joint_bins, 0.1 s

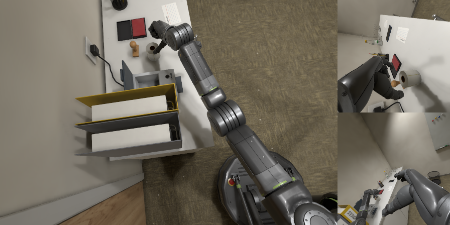R joints 78 55 -17 137 73 -67 103, 411 -110 442, 21 93 -32, 96 -14 23, 96, tips 15 -12 123, 21 106 124, 4 106 125, -13 107 122, -28 104 102. L joints 79 17 11 37 -13 -57 -39, 754 522 104, 7 59 -81, -99 12 0, 52, tips 15 -1 124, 15 -92 125, 6 -44 75, -10 -40 66, -21 -39 60. Torso joints 164. Camera 252 487 801, 25 3 -97, -13 -99 -6

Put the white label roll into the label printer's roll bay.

128 128 128 128 128 128 128 255 128 128 128 128 128 128 128 128 128 128 128 128 128 128 128 127 129 128 123 129 134 128 125 128 130 127 128 127 127 128 128 128 127 128 129 128 128 128 128
